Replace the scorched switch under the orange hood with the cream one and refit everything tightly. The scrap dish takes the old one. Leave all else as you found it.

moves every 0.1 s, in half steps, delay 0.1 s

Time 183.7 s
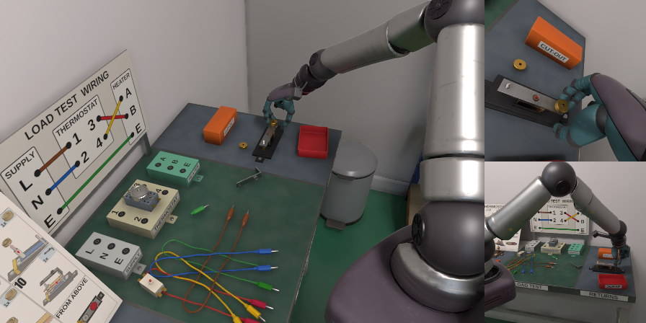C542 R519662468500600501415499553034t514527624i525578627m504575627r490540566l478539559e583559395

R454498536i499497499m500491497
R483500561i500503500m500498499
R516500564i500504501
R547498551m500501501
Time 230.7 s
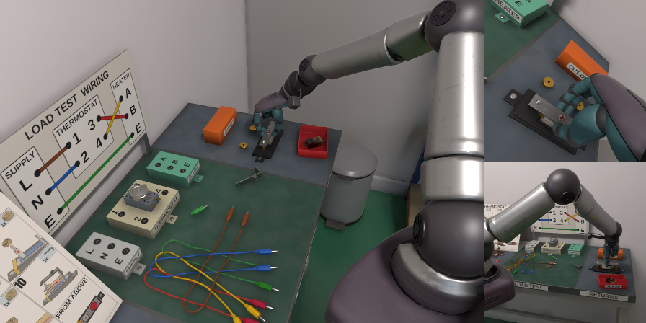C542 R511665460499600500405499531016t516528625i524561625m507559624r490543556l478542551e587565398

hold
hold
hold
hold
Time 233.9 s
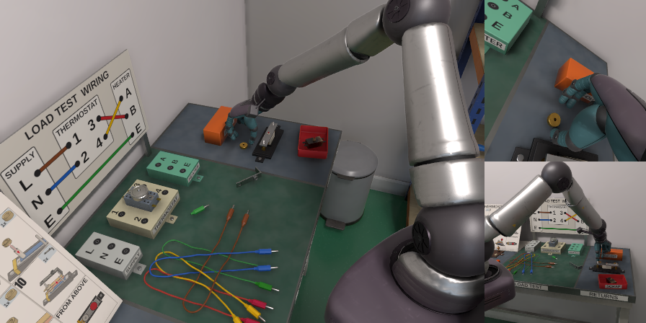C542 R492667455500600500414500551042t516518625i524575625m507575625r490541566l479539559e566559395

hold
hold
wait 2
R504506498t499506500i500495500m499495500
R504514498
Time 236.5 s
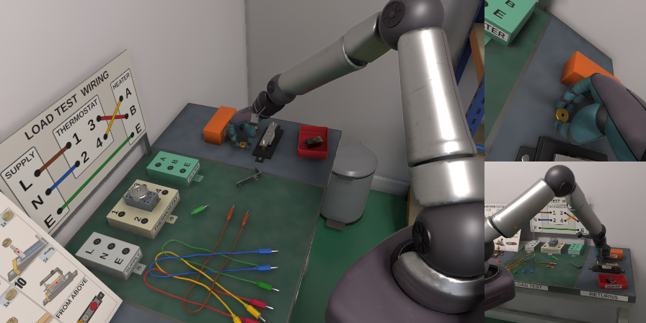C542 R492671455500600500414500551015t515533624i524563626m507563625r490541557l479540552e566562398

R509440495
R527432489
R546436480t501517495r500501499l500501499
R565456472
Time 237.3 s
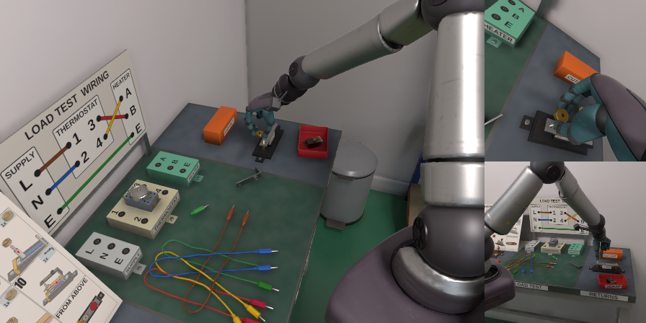C542 R506658450500600500414500551015t515532625i524562626m507563625r490543556l478542551e577551388

hold
R504500498
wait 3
R500502498
R500504498
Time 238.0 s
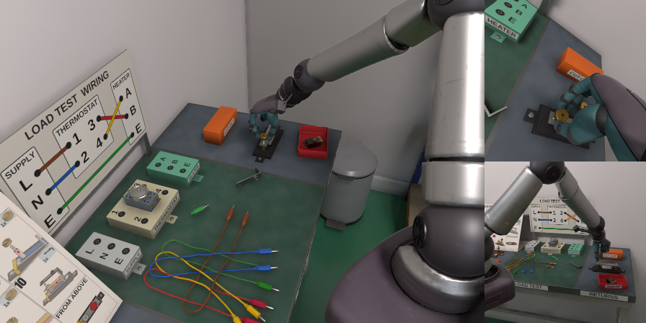C542 R508659449500600500414500551015t515532625i524562626m507563625r490543556l478542551e580551388

R500506498
R502506498t502518494m499491496
R502506498
R502508498502502500500
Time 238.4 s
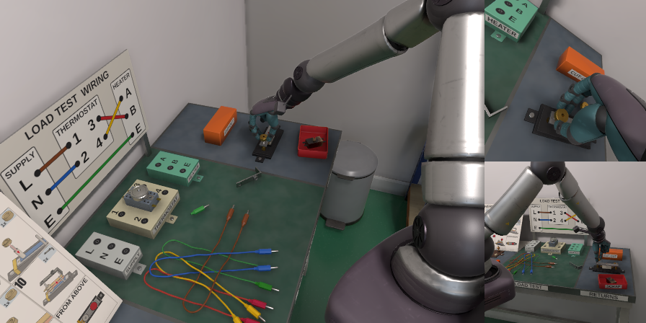C542 R507660449500600500414500551015t515532625i524562626m506563625r490543556l478542551e580552389

hold
hold
R500498498500500500500
hold
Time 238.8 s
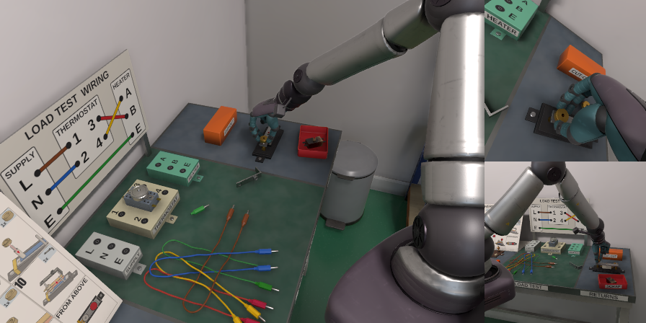C542 R507661449500600500415500552015t515532625i524562626m506563625r490543556l478542551e579552389

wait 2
R502502500t501509498i499495499m500496499
R502506500t500501500i500499500m500499500
R502508500t500498500i500502500m500502500
R499504496t500496500i500504500m500504500
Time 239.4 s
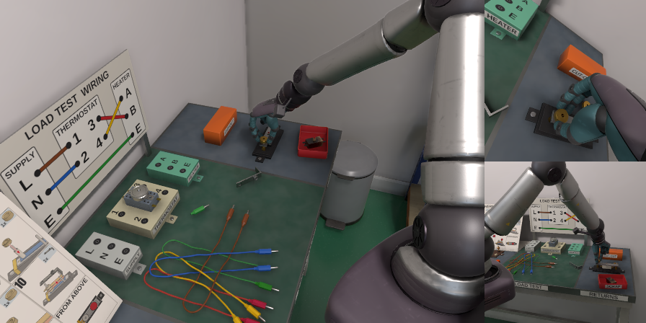C542 R507662449500600500415500552017t515531625i524563626m506563625r490543556l478542551e579552389

R492502485i500504500m500504500
R489502473t500497500i500503500m500503500
R504502467m500500499r500500503l500498504
R529500474m500499500r500499504l500499503
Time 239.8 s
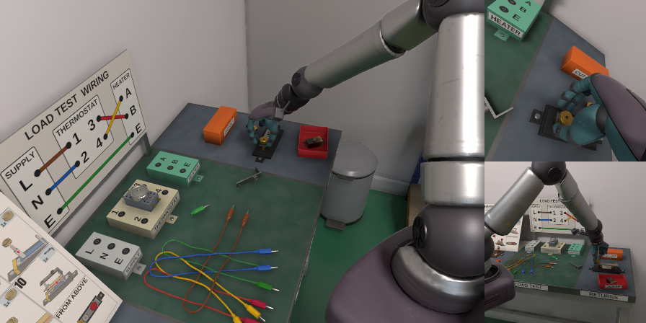C542 R506663446500600500414500552025t515527625i524567626m506568625r490543556l478542551e579552389

R545500502
R546500532m500494499l501500502
R529502557m499487497r500500502
R506502562i499497499m499484496
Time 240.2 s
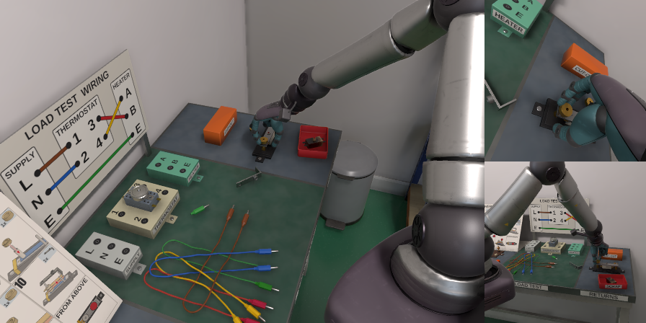C542 R510662447499600500414499551033t515527625i526574627m507577628r490542560l478540554e583552388

R475502545i497490498m500488496r500500502l500500501
R448500519i498491498m500499500r500499501l500499501
R441498483i500498499m500503501r500500502l500500502
R452500456i500501500m500505501r500500502
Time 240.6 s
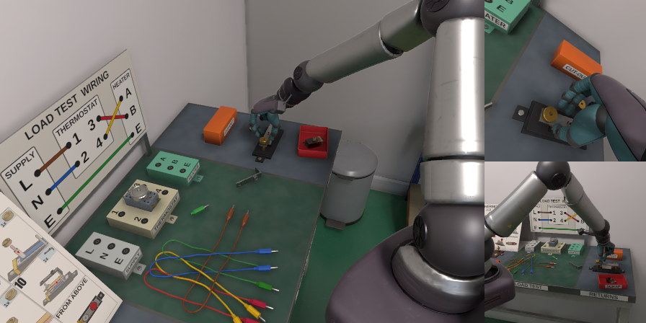C542 R507663454500600500415500552023t514526625i523565625m506563624r490541562l478540556e580555392

R478498436m500503501r500500502l500500502
R501498429t509505500i500501501
R528498448t512511499r500499501
R554498479t505506499r500499501
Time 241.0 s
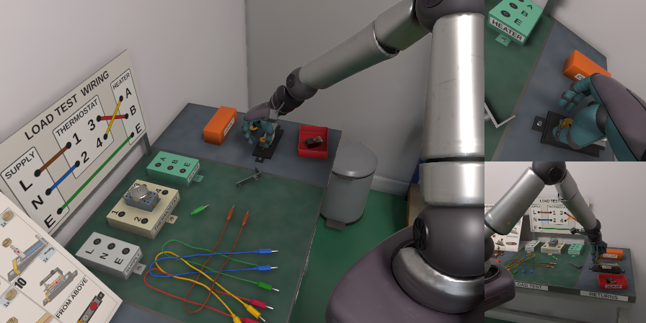C542 R503663446500600500414500552029t513523625i523567625m506567625r490541564l478540558e576552389

R560500515t500501500l501500501
R552500544t498499500r500500501
R532502564m499492498r500500501
R506502566m498485496
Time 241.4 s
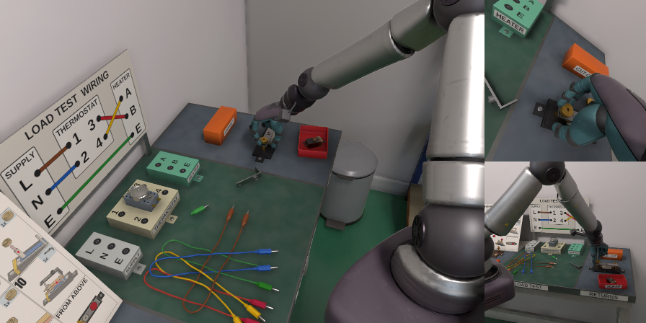C542 R510663447500600500414500551032t516527625i525572626m507577628r490540565l479540559e583552388

R478500547i498491498m500489497l500499500
R448500517i499492498m500498499
R441498481i500498500m500502501
R450498454i500501500m500503501
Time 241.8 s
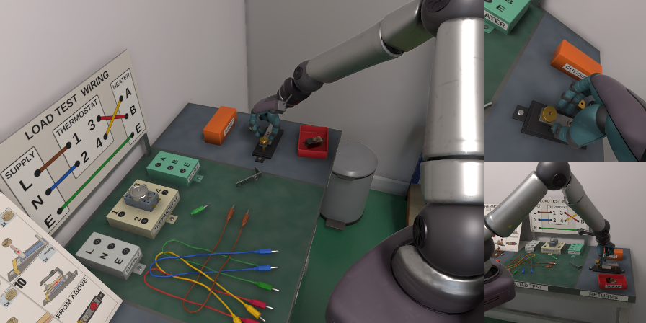C542 R507663454500600500415500552023t515527624i524566625m506564624r490540566l479539559e580556392

R478498436
R501498429t509506500i500501500
R530498448t511512499
R556498479t504505499
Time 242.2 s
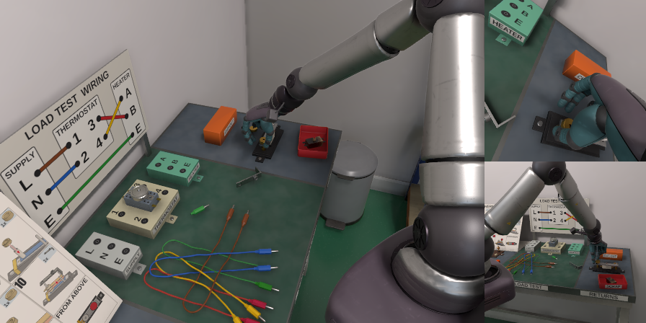C542 R503663445500600500414500552027t515525625i524567625m506567625r490540566l479539559e576552390

R561500517t500501500
R550500544t498499500
R530502565m498492498
R506502564t499499500m498485496
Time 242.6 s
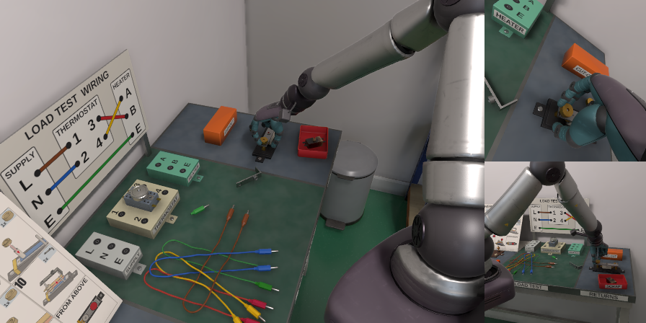C542 R510663447500600500414500551032t516528624i525572626m507578628r490540566l479539559e583552389

R478500547i497491499m499489497
R450498518i498492499m500498500
R441498483i500498500m500502501
R450500454i500501500l500500501
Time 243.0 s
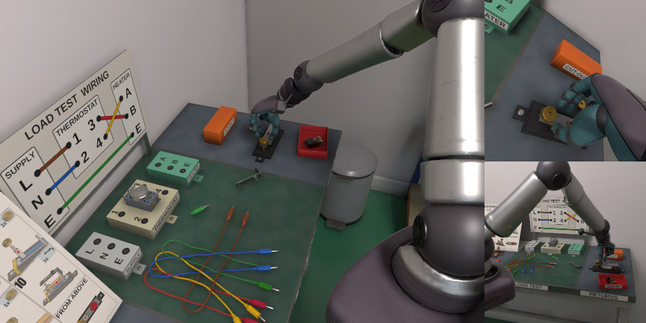C542 R507663454500600500415500552023t515527624i523566625m506564625r490540566l479539559e580556392

R478498436
R501498429t509505500i500501500
R528498448t511511500
R556500479t504505500
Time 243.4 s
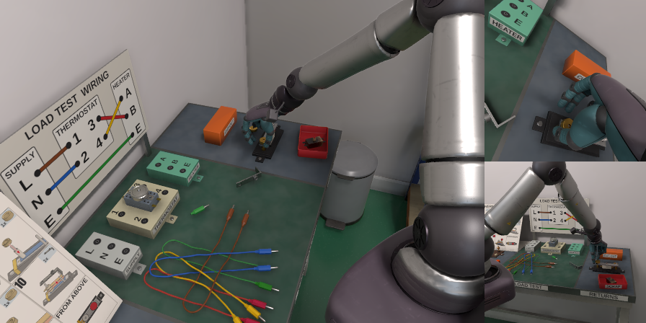C542 R503663445500600500414500552027t515525624i523567625m506566625r490540566l478539560e576552390

R561500517t500501500
R549498540t498499500m500499500
R517500542m499491498
R485502524m499485497
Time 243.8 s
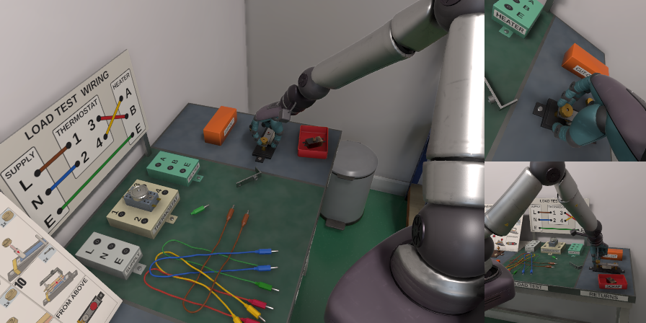C542 R510663446500600500414500551032t516527624i525571626m507578628r490540566l478539560e583552389

R475502509i498492499m500487496
Ri498492498m500493497
Rm500496498
Ri500499500
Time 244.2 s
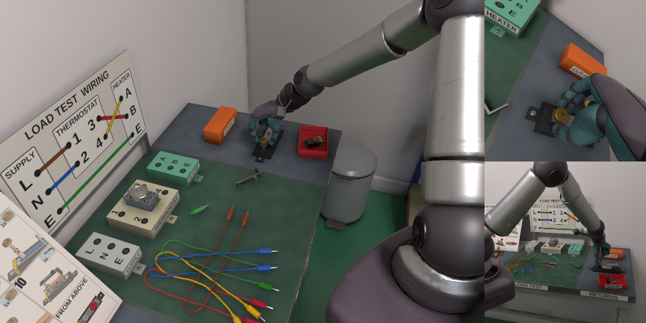C542 R508663449500600500415500552023t515527624i523566625m506563624r490540566l478539560e580553390

Ri501501501m500499500
Rm500501501
R497498490i500501500m500502501
R489498477m500502501
R496498468m500502501
R516498466m500501500
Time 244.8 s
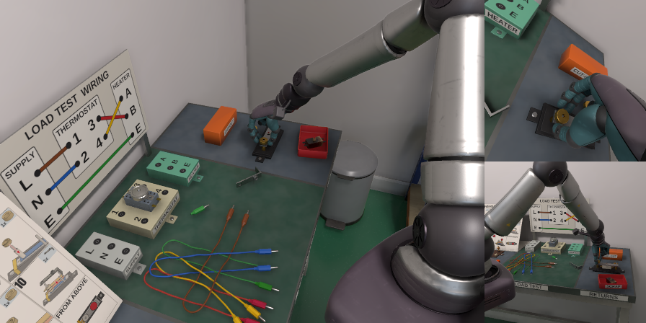C542 R507663448500600500415500552024t515527624i524566625m506565625r490540566l478539560e580553390

R538498485
R549500518
R540502547m499491498
R518502564m499485496
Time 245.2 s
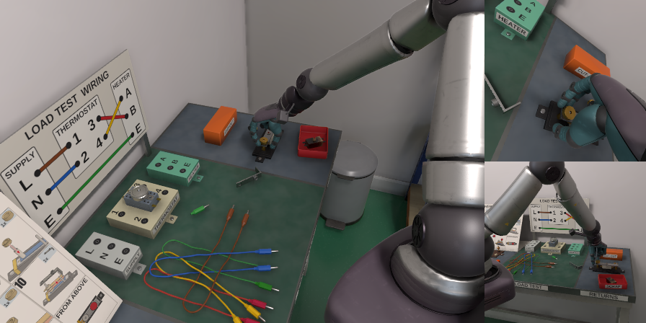C542 R509663445500600500414500551031t515527624i523567625m507579628r490540566l478539560e583552388

R497502557m499484496
R475500527i498490499m500495499
R459498491i499495499m500502501
R457498461i500499500
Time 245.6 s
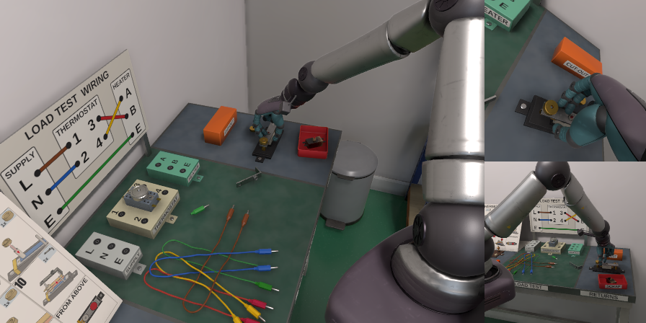C542 R510663454500600500414500552023t515526624i524567625m506563624r490540566l478539560e582556392

R467498444i500501500
R480498440
R500498456t503505499m500501500
R524500481t501502500
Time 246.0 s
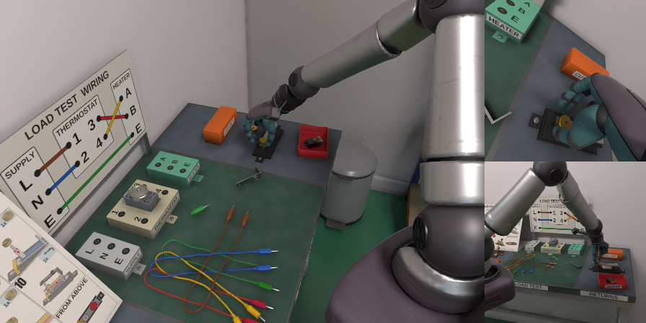C542 R504663446500600500415500552026t514525625i523566625m506566625r490540566l478539560e577552390

R538498511
R543500539
R537500554
R526500559m500494499
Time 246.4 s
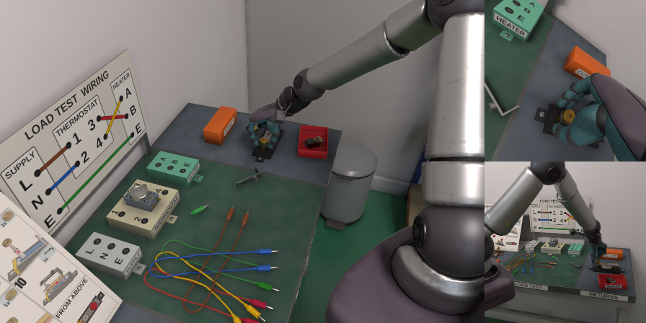C542 R508663446500600500414500552027t515527625i523567625m507572626r490540566l478539560e581552389

R506500544m500495499
R482498518i499495499m500499500
R464498486
R459498459i501500500
